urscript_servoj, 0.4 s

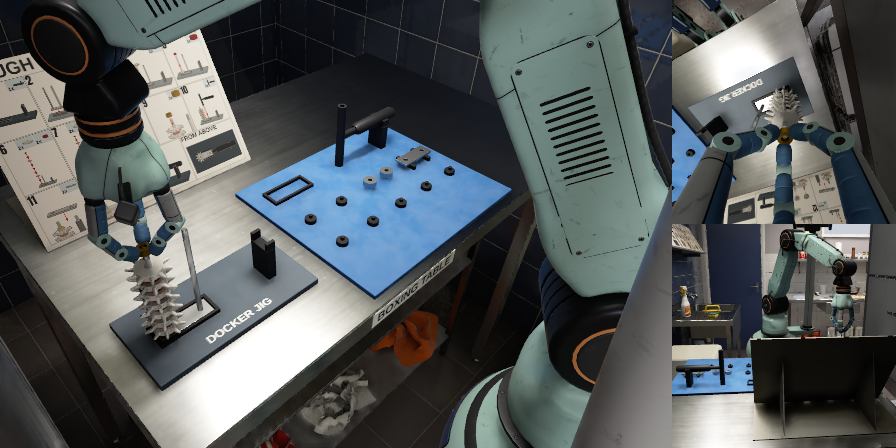R joints -27 17 94 -4 62 -3, 436 219 182, 1 0 -100, 85 52 1, 14, tips 0 -14 146, 14 8 147, -13 8 147. Torso joints 283. Base. Camera -13 423 598, 47 -60 -65, -76 -64 4
servoj([-0.4734, 0.2903, 1.6412, -0.0696, 1.0902, -0.0460])
rq_move(230)
set_thumb([0.000, -0.014, 0.146])
set_index([0.014, 0.008, 0.147])
set_middle([-0.013, 0.008, 0.147])
set_torso([0.283])
set_base([0.000, 0.000, 0.0000])

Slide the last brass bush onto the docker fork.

servoj([-0.4710, 0.3126, 1.6772, -0.0718, 1.0316, -0.0441])
rq_move(254)
set_thumb([0.000, -0.010, 0.144])
set_index([0.007, 0.005, 0.144])
set_middle([-0.006, 0.004, 0.144])
set_base([0.000, 0.000, -0.0001])
